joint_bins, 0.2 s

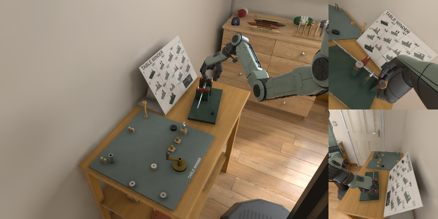R joints 60 39 69 34 -91 -62, 513 -502 112, 0 0 -100, 99 13 0, 35, tips 19 29 149, 31 83 150, 8 83 150, -13 48 79. Torso joints 673. Base. Camera 332 761 976, 26 -70 -66, -94 -34 -2

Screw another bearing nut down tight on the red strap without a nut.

128 128 128 128 128 128 68 128 130 128 128 125 128 128 125 128 128 128 128 128 128 128 128
